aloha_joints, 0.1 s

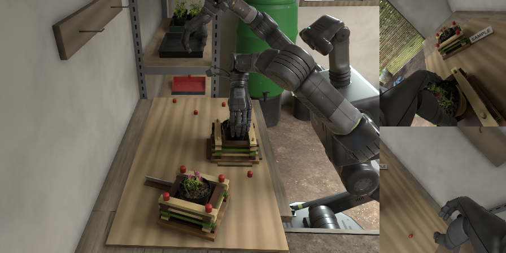R joints 146 42 -92 76 -80 87 -158, 587 -232 315, 0 0 -100, 97 25 0, 35, tips 15 22 124, 24 72 125, 6 72 126, -10 40 67, -21 39 60. L joints 150 0 -116 92 125 -106 161, 446 39 119, -1 2 -100, -3 -100 -2, 84, tips 15 3 125, 21 -96 126, 4 -96 125, -12 -92 122, -28 -94 108. Torso joints 121. Base. Camera 564 981 709, 4 -85 -53, -100 -3 -2
[2.610, 0.000, -2.028, 1.603, 2.182, -1.857, 2.806, 0.88, 0.015, 0.003, 0.125, 0.021, -0.096, 0.126, 0.004, -0.096, 0.125, -0.012, -0.092, 0.122, -0.028, -0.094, 0.108, 2.551, 0.725, -1.604, 1.323, -1.391, 1.516, -2.749, 0.36, 0.015, 0.022, 0.124, 0.024, 0.072, 0.125, 0.006, 0.072, 0.126, -0.010, 0.040, 0.067, -0.021, 0.039, 0.060, 0.121, 0.000, 0.000, 0.000]

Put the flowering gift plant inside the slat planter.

[2.590, -0.002, -2.036, 1.616, 2.170, -1.835, 2.821, 0.72, 0.015, -0.009, 0.127, 0.021, -0.090, 0.127, 0.005, -0.091, 0.125, -0.012, -0.090, 0.122, -0.028, -0.094, 0.107, 2.548, 0.725, -1.605, 1.323, -1.391, 1.515, -2.749, 0.36, 0.015, 0.022, 0.124, 0.023, 0.072, 0.125, 0.006, 0.072, 0.126, -0.010, 0.041, 0.066, -0.021, 0.039, 0.060, 0.121, 0.000, 0.000, 0.000]
